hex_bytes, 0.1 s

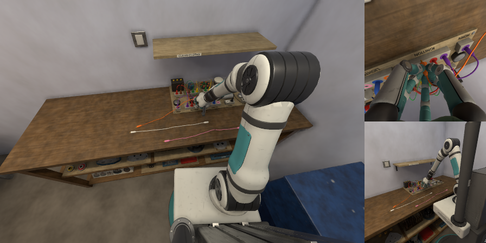R 115 645 615, -27 84 46, -42 -54 73, 7, tips 0 -13 144, 12 -3 148, 7 9 145, -6 8 146, -10 -4 149. Base. Camera 723, 0 81 58, 100 0 0

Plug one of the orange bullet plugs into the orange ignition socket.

7E483882080D807805FFF800800800800800800800800800800800800800800800800800800
